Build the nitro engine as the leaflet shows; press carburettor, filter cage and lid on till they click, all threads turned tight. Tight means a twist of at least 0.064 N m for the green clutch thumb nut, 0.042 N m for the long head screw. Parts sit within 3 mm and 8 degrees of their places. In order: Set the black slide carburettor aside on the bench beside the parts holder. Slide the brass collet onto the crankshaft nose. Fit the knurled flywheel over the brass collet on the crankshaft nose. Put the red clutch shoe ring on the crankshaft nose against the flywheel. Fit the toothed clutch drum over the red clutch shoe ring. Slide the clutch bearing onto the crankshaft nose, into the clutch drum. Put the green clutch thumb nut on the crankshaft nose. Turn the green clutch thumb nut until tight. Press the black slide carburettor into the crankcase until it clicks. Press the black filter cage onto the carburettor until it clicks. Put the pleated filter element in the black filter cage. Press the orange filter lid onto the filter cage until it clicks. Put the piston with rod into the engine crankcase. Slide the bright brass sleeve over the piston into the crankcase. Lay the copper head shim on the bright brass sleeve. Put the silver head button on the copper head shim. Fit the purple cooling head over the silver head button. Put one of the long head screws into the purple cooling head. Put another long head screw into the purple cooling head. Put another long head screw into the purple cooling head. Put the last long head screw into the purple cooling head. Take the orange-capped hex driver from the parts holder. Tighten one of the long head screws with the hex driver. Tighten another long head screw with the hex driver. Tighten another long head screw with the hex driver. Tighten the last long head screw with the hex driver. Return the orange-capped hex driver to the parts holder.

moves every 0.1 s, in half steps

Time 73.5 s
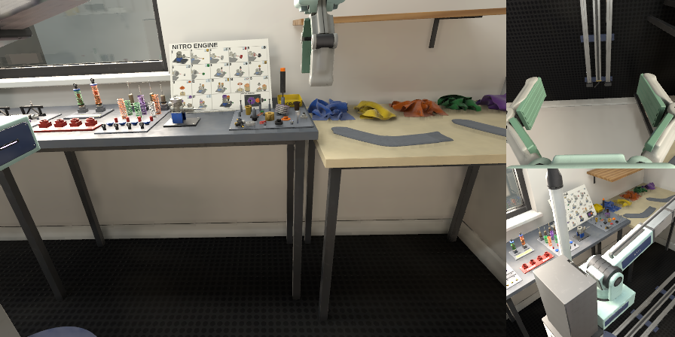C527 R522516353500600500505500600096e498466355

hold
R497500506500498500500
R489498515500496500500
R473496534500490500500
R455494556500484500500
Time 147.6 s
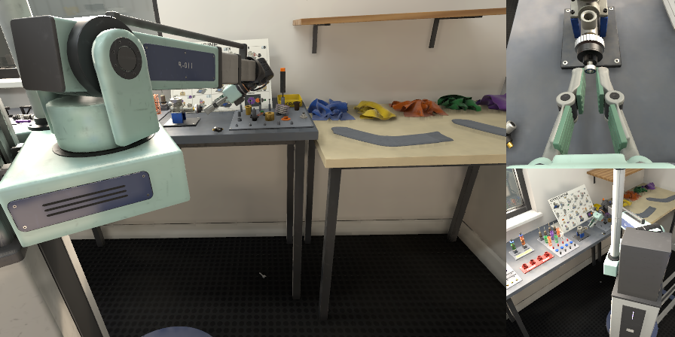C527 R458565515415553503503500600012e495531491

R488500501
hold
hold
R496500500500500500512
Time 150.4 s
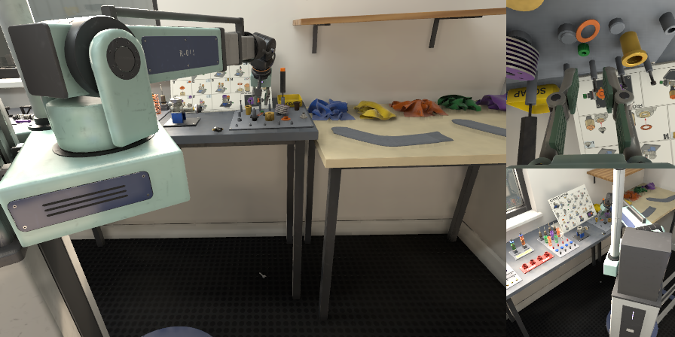C527 R506563531497586551401491508027e495514480

R505530508
hold
hold
hold
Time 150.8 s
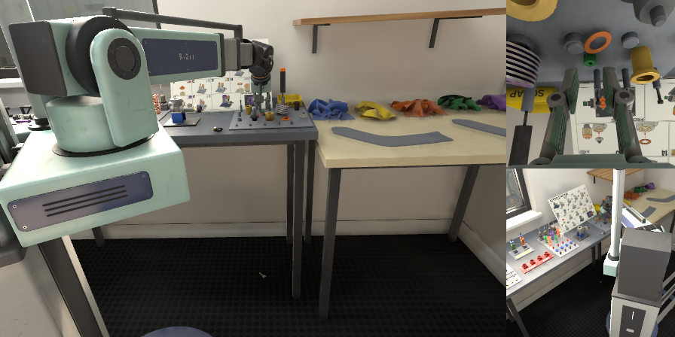C527 R507568532502585553400500503027e494518480

hold
R500508500
R500514500
R500520500
R500520500
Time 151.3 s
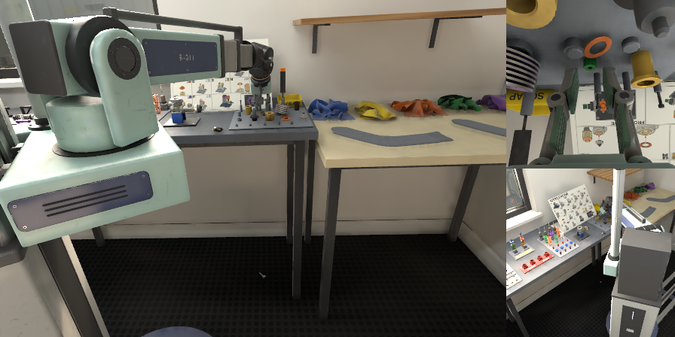C527 R507569532502585553400500503027e494519480

hold
R500508500500500500473
R500504500
hold
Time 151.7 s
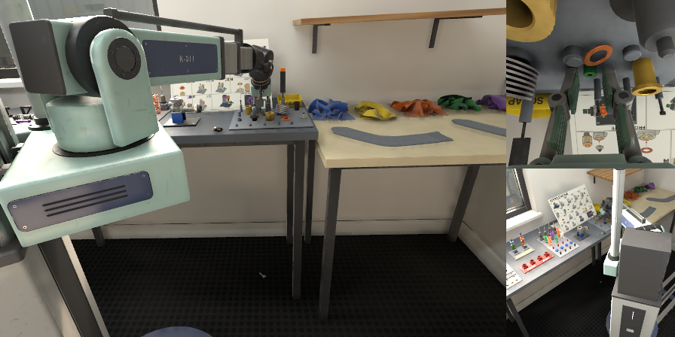C527 R507571532502585553400500503019e494520480

hold
hold
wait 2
R500494500500502502500
R500486500501504506500
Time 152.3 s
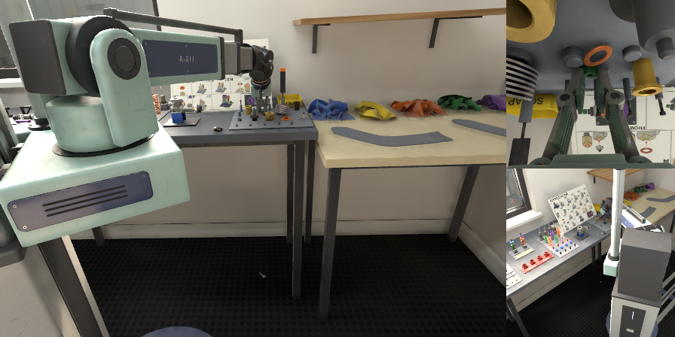C527 R507571532502585553400500503012e494520480

R498468500500508518500
R492452499499516534500
R481444494495524553500
R469444489492532569500
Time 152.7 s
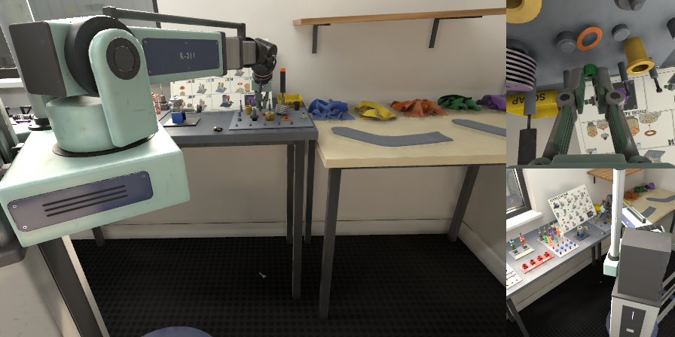C527 R506565532493585553401486510012e497515480

R450458480485536580500
R433474472481538586500
R419490467476538588500
R408502462472536589500
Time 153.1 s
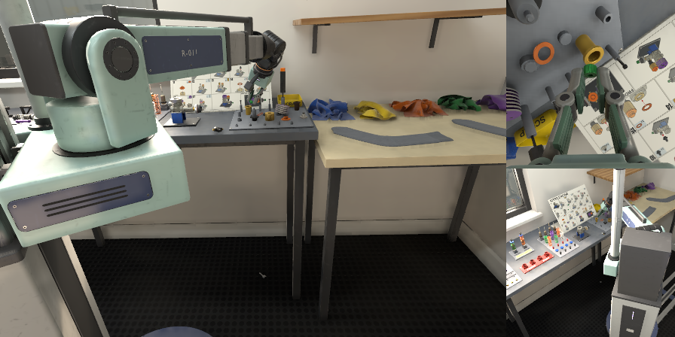C527 R499560529471582550416453528012e502513479

R404508460466534589500
R404508458459532588500
R404510458453530586500
R404510460449526583500
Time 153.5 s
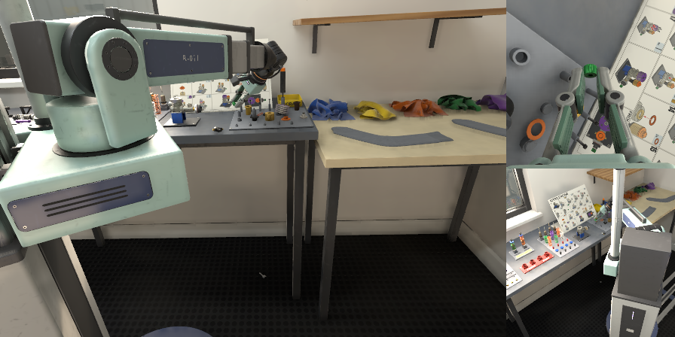C527 R482561522441568543458428555012e503520477

R406510462447522579500
R411510464450518573500
R423510469457514560500
R436512475468510545500
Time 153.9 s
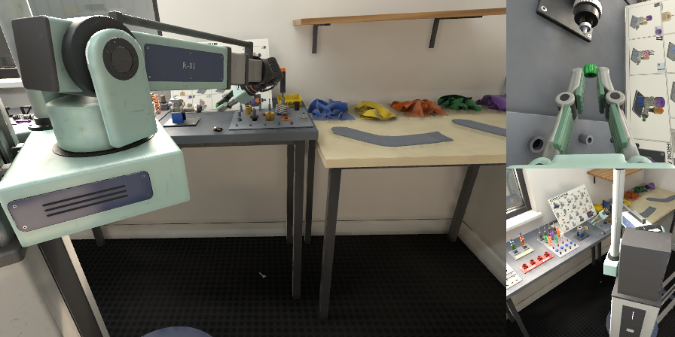C527 R468563517421550535493436576012e500530476

R453512486480506528500
R469510493
R482506498
R492504501498500502500
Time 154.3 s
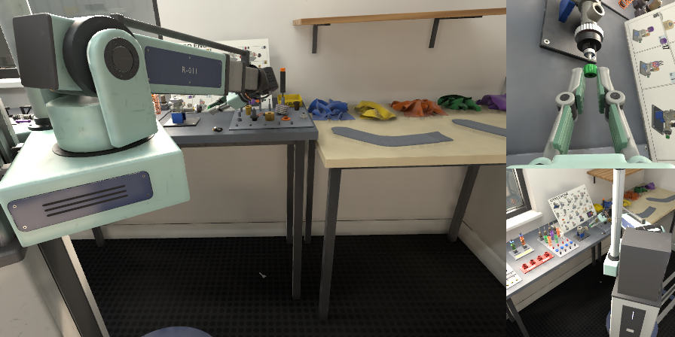C527 R462565515416543533503442582012e497534475

hold
hold
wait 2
R498500500
R494500501
